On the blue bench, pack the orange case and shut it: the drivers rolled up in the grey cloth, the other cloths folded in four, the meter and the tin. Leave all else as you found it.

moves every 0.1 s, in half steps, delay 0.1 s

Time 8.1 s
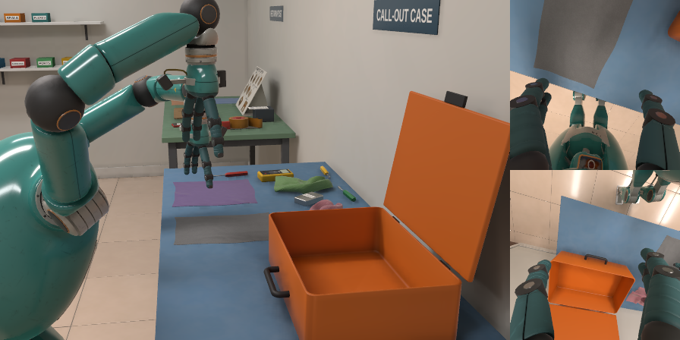C516 R475560512500600500458500591126t500425646i512574647m488574647e416536480 L461608617500600500542500409126t500575645i512426647m488426647e418558678

hold
L497496510500490500500
L492490526500474500500
L490486535500466500500
L488484535500464500500
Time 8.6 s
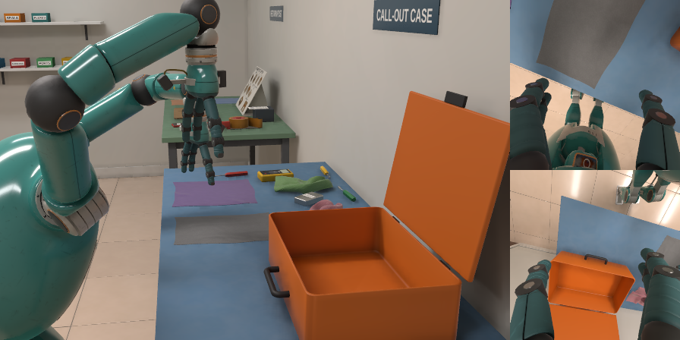C516 R475560512500600500458500591126t500425646i512574647m488574647e416536480 L460606621500600500553500415126t500575645i512426647m488426647e417557680

L488484535500462500500
L490484535500462500500
L490486537500464500500
L488486537500464500500
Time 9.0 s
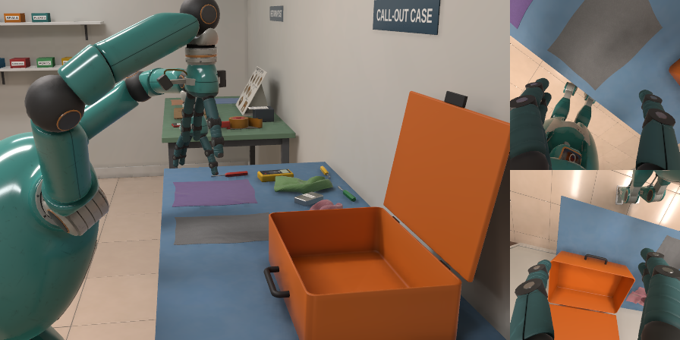C516 R475560512500600500458500591126t500425646i512574647m488574647e416536480 L457603629500600500575500434126t500575645i512426647m488426647e411555685

L488484535500464502500
L490484535500464502500
L490486535500464500500e471486516
L490486535500462500500
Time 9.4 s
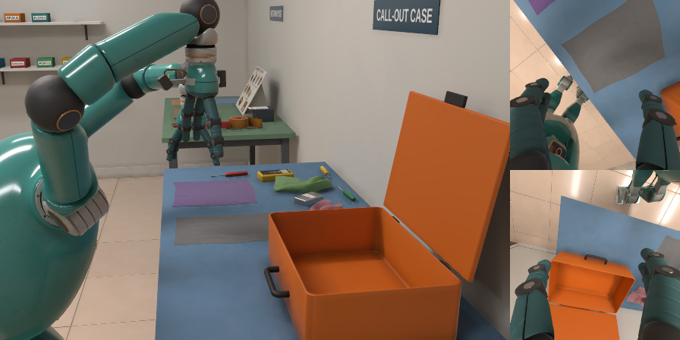C516 R475560512500600500458500591126t500425646i512574647m488574647e416536480 L455599637500600500590500457126t500575645i512426647m488426647e405553690

L490484535500462500500
L490484535500464500500
L488486537502464500500
L488484537502464500500
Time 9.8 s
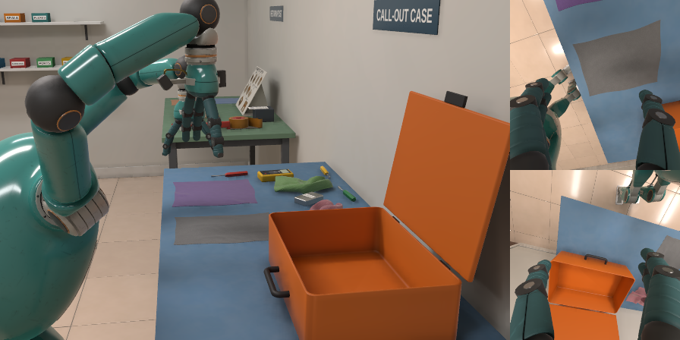C516 R475560512500600500458500591126t500425646i512574647m488574647e416536480 L453596645500600500599500484126t500575645i512426647m488426647e399551694

L490484535500464500500
L490486535500464500500
L490486537500462500500
L490484535500462500500
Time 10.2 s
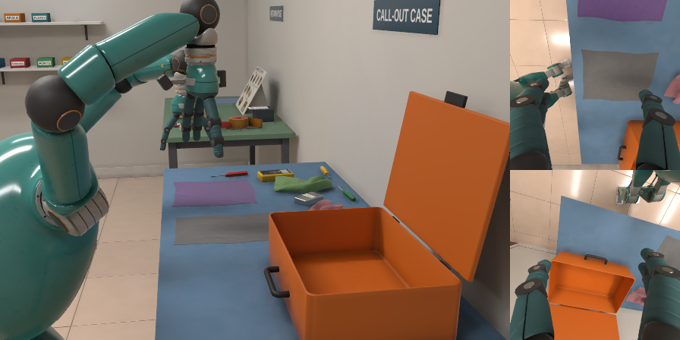C516 R475560512500600500458500591126t500425646i512574647m488574647e416536480 L450593653500600500599500512126t500575645i512426647m488426647e393550697

L488484535500464500500e473490508
L488486535500464502500e473490508
L490486535500464500500
L490484537500464500500
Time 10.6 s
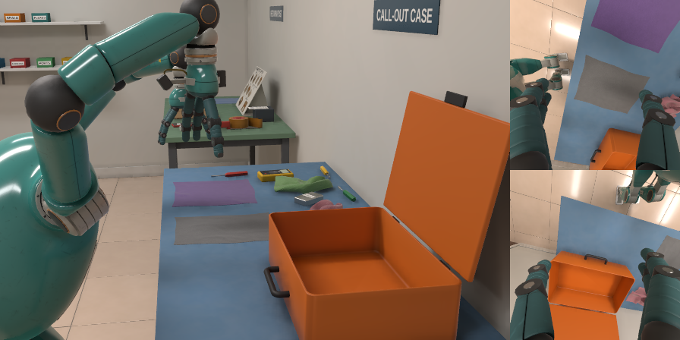C516 R475560512500600500458500591126t500425646i512574647m488574647e416536480 L448589660500600500592500540126t500575645i512426647m488426647e387549700

L488484537500464500500
L488486535500462500500
L490486535502462500500
L490484535500464500500
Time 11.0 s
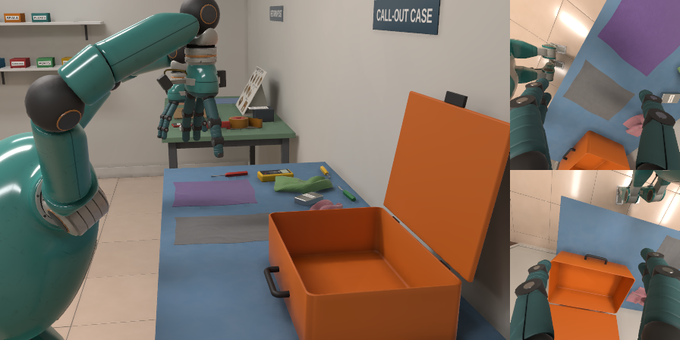C516 R475560512500600500458500591126t500425646i512574647m488574647e416536480 L445586669500600500577500564126t500575645i512426647m488426647e382549702

L490484535500464500500
L488486537500464502500
L488486535500464502500
L490484535500464500500
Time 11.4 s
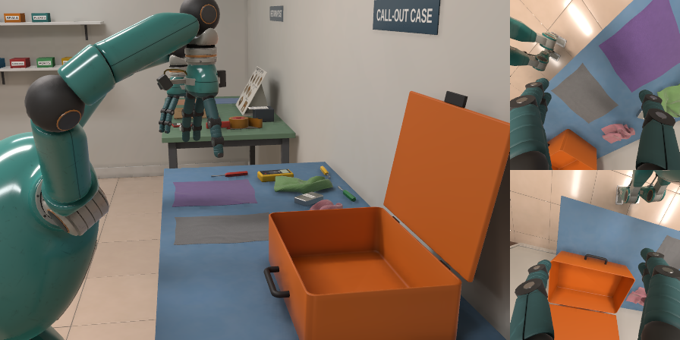C516 R475560512500600500458500591126t500425646i512574647m488574647e416536480 L443583677500600500556501583126t500575645i512426647m488426647e378549704

L490484535502462500500e480494503
L490486535500462500500e482494501
L488486535500464500500
L488486537500464500500
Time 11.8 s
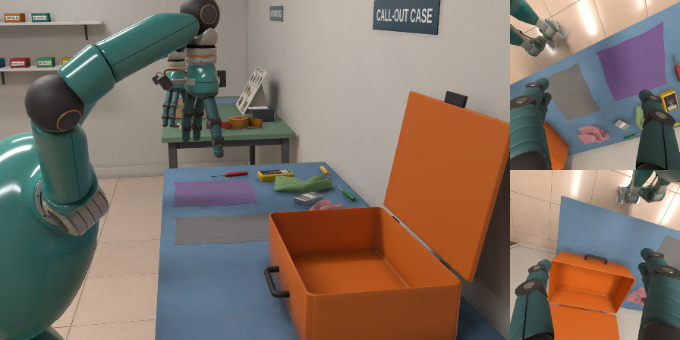C516 R475560512500600500458500591126t500425646i512574647m488574647e416536480 L440579684500600499530501595126t500575645i512426647m488426647e374548704

L490484535502464500500
L490484535502464500500
L490484535500462500500
L490486537500462500500
